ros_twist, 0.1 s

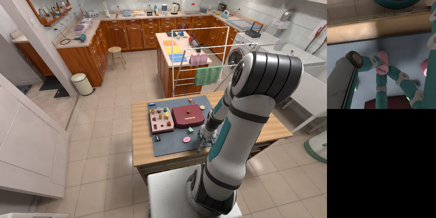R 358 -177 62, 0 0 -100, 88 47 0, 14, tips 0 -15 146, 100 -32 139, 10 13 146, -8 12 146, -99 -32 141. Base. Camera 18 171 839, 64 -12 -76, -19 -98 0

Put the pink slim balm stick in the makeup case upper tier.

twist: {linear: {x: 0.029, y: 0.044, z: 0.055}, angular: {x: 0.00, y: 0.01, z: 0.04}}
gripper: {position: 0.000}
thumb: {thumb_x: 0.000, thumb_y: 0.000, thumb_z: 0.000}
index: {index_x: -0.020, index_y: 0.006, index_z: 0.008}
middle: {middle_x: 0.000, middle_y: 0.000, middle_z: 0.000}
ring: {ring_x: 0.000, ring_y: 0.000, ring_z: 0.000}
little: {little_x: 0.000, little_y: 0.000, little_z: 0.000}
cmd_vel: {linear: {x: 0.000, y: 0.000}, angular: {z: 0.00}}
